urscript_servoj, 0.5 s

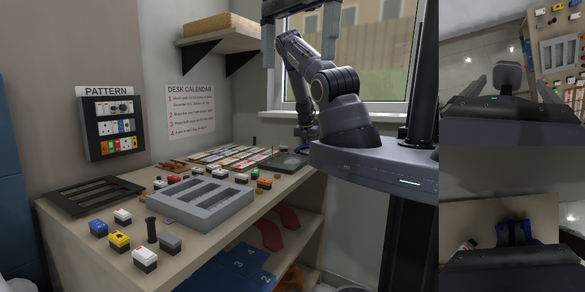R joints 116 39 -18 102 54 18 -12, -252 -526 802, -24 -8 -97, -32 95 0, 12. L joints -42 36 -5 73 -13 84 41, 444 -34 1147, 0 0 -100, 0 -100 0, 110. Torso joints 551. Base. Camera 777 249 1093, -53 -82 -21, -84 54 -3
servoj([2.0302, 0.6879, -0.3079, 1.7827, 0.9396, 0.3132, -0.2102]) # right
rq_move(228) # right
servoj([-0.7392, 0.6335, -0.0923, 1.2686, -0.2214, 1.4643, 0.7073]) # left
rq_move(0) # left
set_torso([0.551])
set_base([0.000, 0.000, 0.0000])

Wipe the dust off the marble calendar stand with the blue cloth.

servoj([2.0011, 0.6437, -0.3440, 1.8114, 0.9157, 0.3346, -0.1861]) # right
rq_move(240) # right
set_base([0.000, 0.000, 0.0003])
